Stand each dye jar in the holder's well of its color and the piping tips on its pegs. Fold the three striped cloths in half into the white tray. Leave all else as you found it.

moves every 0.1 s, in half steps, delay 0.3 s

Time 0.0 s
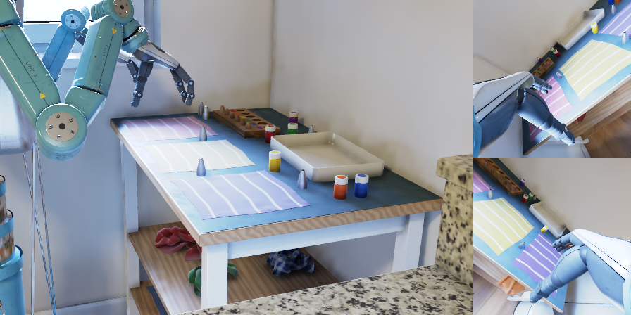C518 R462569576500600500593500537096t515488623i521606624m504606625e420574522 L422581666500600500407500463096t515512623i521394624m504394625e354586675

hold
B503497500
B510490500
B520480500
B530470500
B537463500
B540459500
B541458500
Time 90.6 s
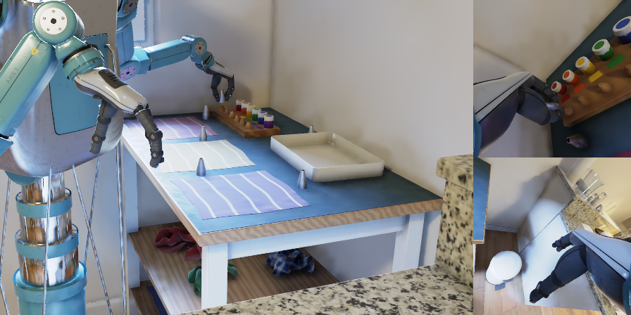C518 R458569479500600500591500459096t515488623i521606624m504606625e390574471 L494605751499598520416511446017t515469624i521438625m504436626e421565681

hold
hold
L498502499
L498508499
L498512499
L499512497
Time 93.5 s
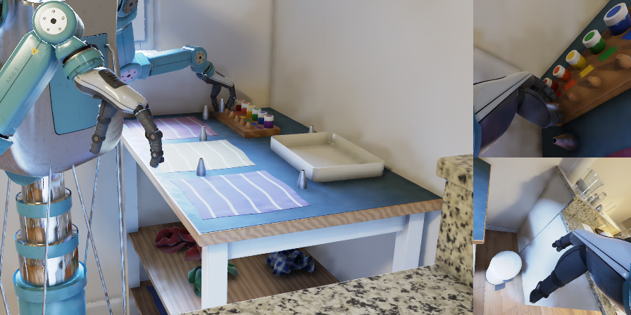C518 R458569479500600500591500459096t515488623i521606624m504606625e390574471 L494612750499598520416510447034t515478625i522429625m504428626e422567680

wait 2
L500494500
L500484500
L500470500
L500458500500498500500
L498450499500494500500
L496452499498490499500
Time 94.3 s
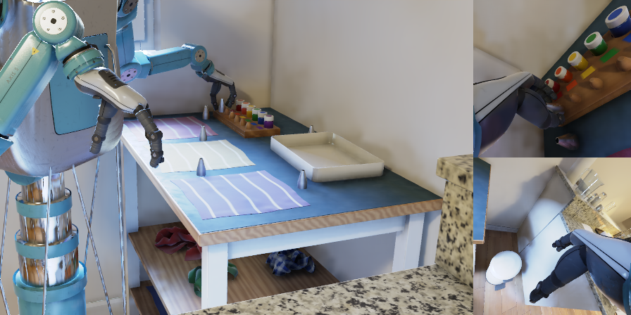C518 R458569479500600500591500459096t515488623i521606624m504606625e390574471 L494609750499598520416510447035t515478624i522428625m504428626e421566680

L491466499497482498500
L488482499497472498500i500499500
L488494497497466498500
L488498497497466498500t500501500
L487500498495468497500
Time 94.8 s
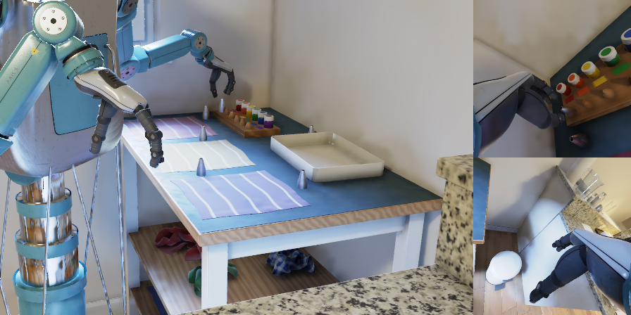C518 R458569479500600500591500459096t515488623i521606624m504606625e390574471 L493599750498598518424511436036t515478624i522428625m504428626e420566681

L487500498496468495500m500499500
L487500498498466496500
L488500497498466496500t501501500i500499500
L487500498498466496500
L485500497498468496500
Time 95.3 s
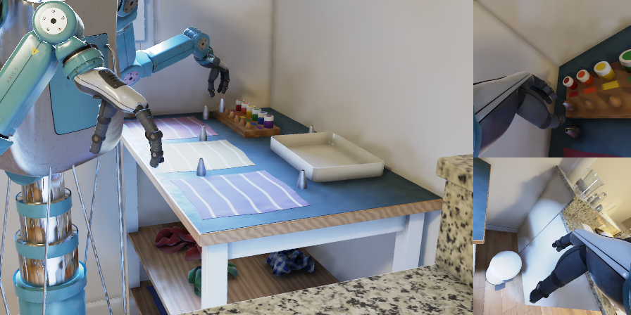C518 R458569479500600500591500459096t515488623i521606624m504606625e390574471 L489599749497599514447511416037t515479624i522427625m504427626e423570677

L485500497498468496500
L488502497498466496500t500501500m500499500
L488502497499466497500
L487502498501468496500i500499500
L485506497501468496500
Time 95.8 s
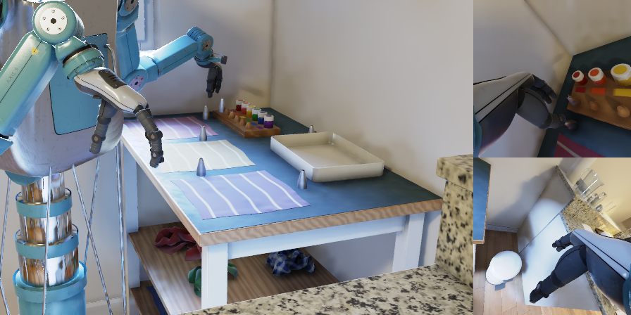C518 R458569479500600500591500459096t515488623i521606624m504606625e390574471 L485599749497599511476510404039t515480624i522426625m504426626e428573673

L485510497501468496500
L488520497501468496500
L489530498499472497500
L494542498499484497500
L498548499
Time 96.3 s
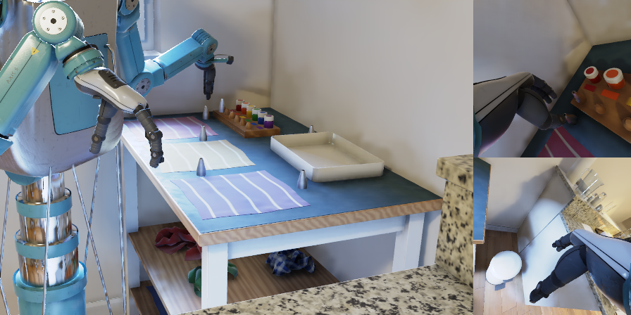C518 R458569479500600500591500459096t515488623i521606624m504606625e390574471 L482601748499599511505511401040t515481624i522425626m504426626e432576670

L498550499
L500546500
L500536500
L500526500
L500520500
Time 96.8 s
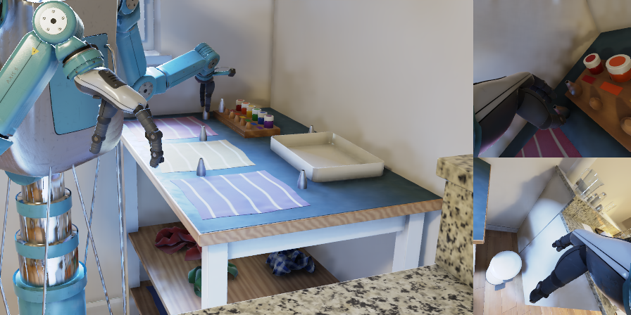C518 R458569479500600500591500459096t515488623i521606624m504606625e390574471 L481613748499599510513510401040t515481624i522425626m504426626e433578666

L500514500
L500508500
hold
hold
hold
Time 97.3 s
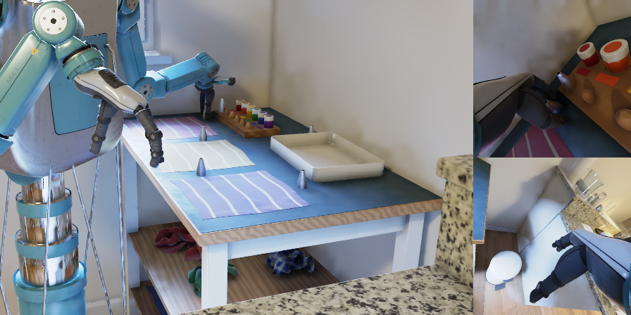C518 R458569479500600500591500459096t515488623i521606624m504606625e390574471 L481618747499599510512510401040t515481624i522425626m504426626e434579665

hold
Lt500495500i499505500m500506500
hold
Lt500495500i500506500m500506499
Lt500496500i500506500m500506499
Lt500496500i500506500m500506500
Lt500496500i500506500
Lt500495500i500506500m500505500
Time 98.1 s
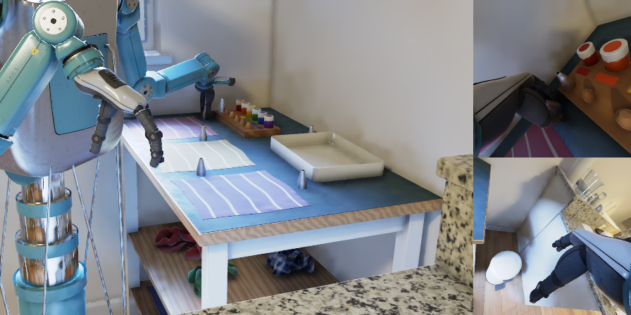C518 R458569479500600500591500459096t515488623i521606624m504606625e390574471 L481618748499599510512510401027t515475624i521432626m504433625e434579665

Lt500495500i500506500m500506500
Lt500499500i500502500m500501500
Lt500495499i500503499m501501499
Lt500491497i500505498m501502498
Lt501488496i500507497m500504498
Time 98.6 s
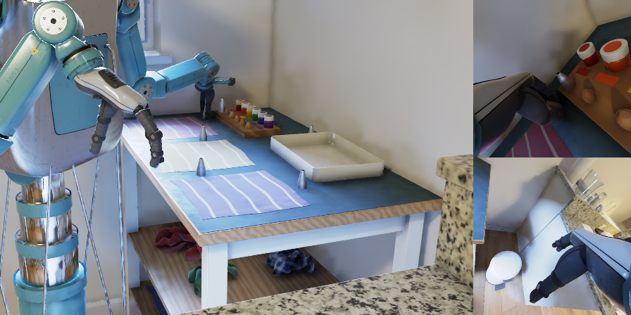C518 R458569479500600500591500459096t515488623i521606624m504606625e390574471 L481618748499599510512510401018t516472625i521438626m504439626e434579665

hold
Lt501489497i499508497m500505498
Li499508498
hold
hold
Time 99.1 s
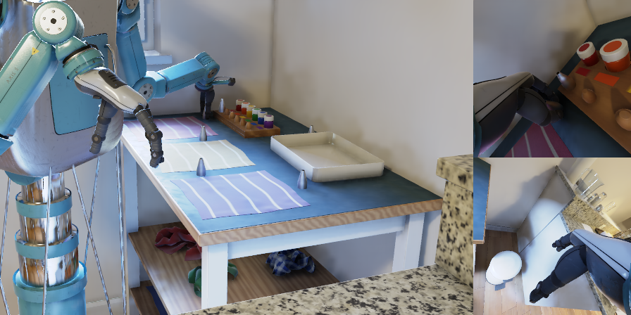C518 R458569479500600500591500459096t515488623i521606624m504606625e390574471 L481618748499599510512510401017t516470624i522439625m504439625e434579665

hold
L500494500
L500486500
L500472500
L500462500
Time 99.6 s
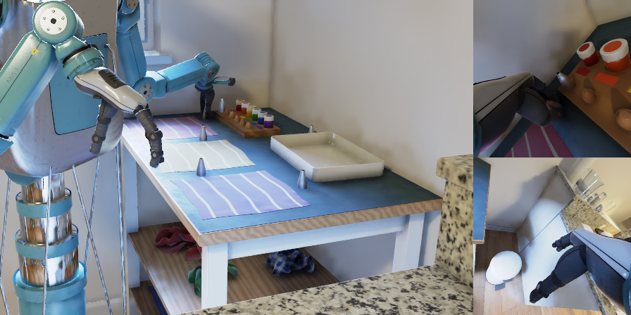C518 R458569479500600500591500459096t515488623i521606624m504606625e390574471 L481618747499599510512510401017t516471624i521439626m504439625e434579665

L500454500
L500450500
L501448498499502502500
L504448498499508502500e495488518
L509460497500518500500e487490515
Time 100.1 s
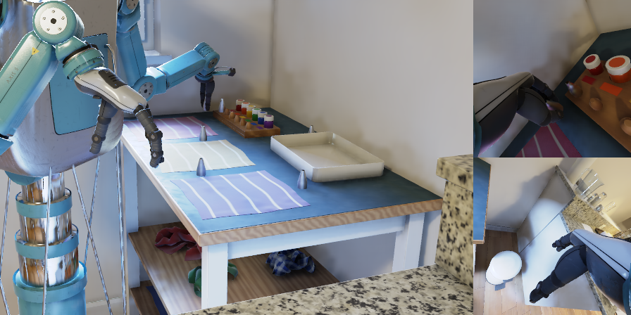C518 R458569479500600500591500459096t515488623i521606624m504606625e390574471 L481608747499599511512511401017t516471624i521439626m504439625e434578667

L515476496500526500500e482494509
L517490492500530500500
L518496491500532500500
L518500491500532500500
L519500493500532500500
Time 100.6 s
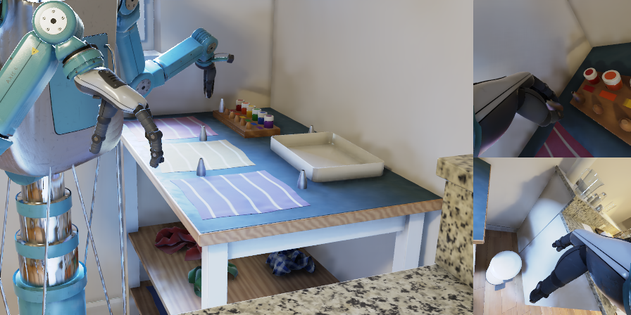C518 R458569479500600500591500459096t515488623i521606624m504606625e390574471 L484599746500599511495511401017t516471624i521439626m504439625e431576670

L519500493498532499500
L519500493498532499500
L517500492500532500500
L517500492500532500500
L517500492500532500500
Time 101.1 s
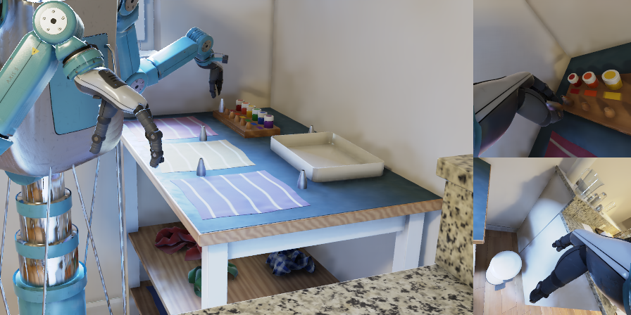C518 R458569479500600500591500459096t515488623i521606624m504606625e390574471 L489599744503599510467510406017t516471624i521439626m504439625e426575671

L519500493498532499500
L519500493499532497500
L517500492501532498500
L516502494500532500500
L517504492500532500500
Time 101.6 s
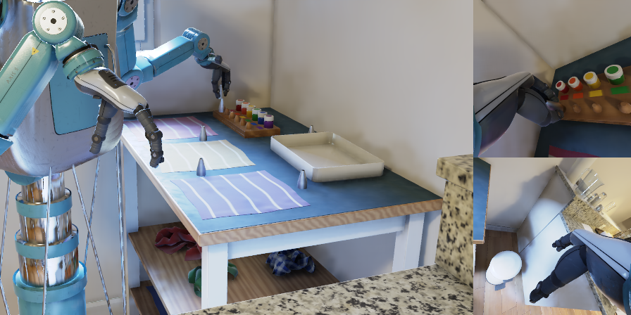C518 R458569479500600500591500459096t515488623i521606624m504606625e390574471 L494599742506599508441510420017t516471624i521439626m504439625e423572674

L516510494500528500500
L513518495498524499500
L509524497498516499500
L504526498
L501522498
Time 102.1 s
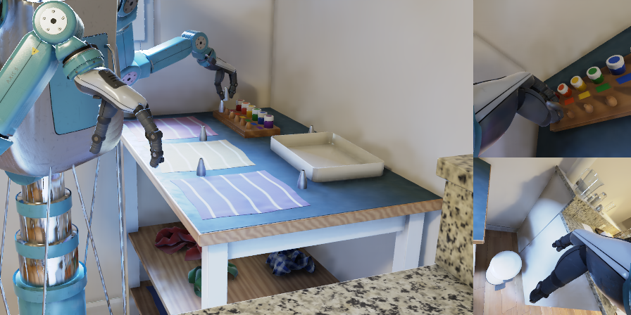C518 R458569479500600500591500459096t515488623i521606624m504606625e390574471 L498601740508599506422510439017t516471624i521439626m504439625e421569677

L500516500
L500510500
hold
hold
hold
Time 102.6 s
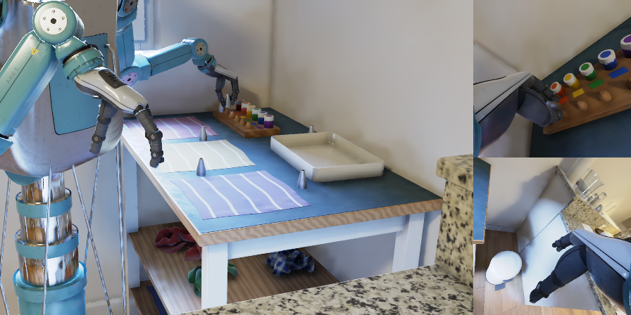C518 R458569479500600500591500459096t515488623i521606624m504606625e390574471 L499606740508599506420510441017t516471624i521439626m504439625e422570677

hold
L499504502
L499508502
L499512502
L500512500
L500514500
L500514500
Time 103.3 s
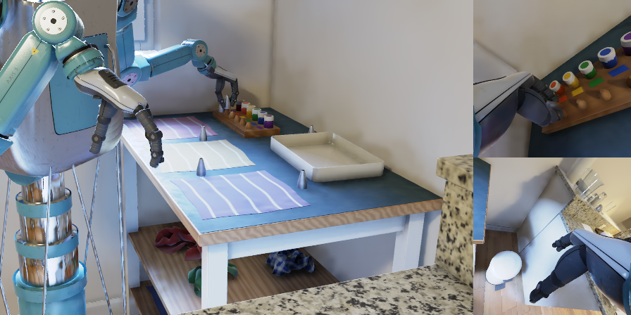C518 R458569479500600500591500459096t515488623i521606624m504606625e390574471 L499608740508599506420510441017t516471624i521439626m504439625e422570676

L500514500
L500512500
L500512500
L500510500
hold
